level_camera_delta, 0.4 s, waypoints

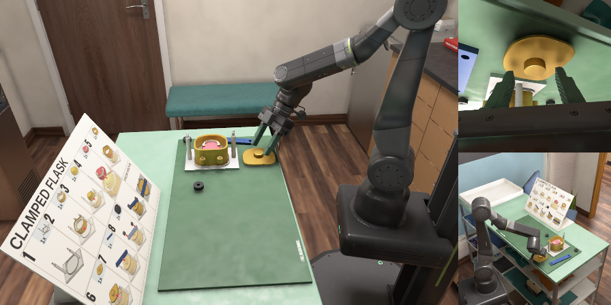R 89 603 912, -48 83 -28, 51 0 -86, 56. Base. Camera 652, -1 56 83, 100 2 0

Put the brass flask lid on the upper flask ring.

R494514496501499500500 B500500499
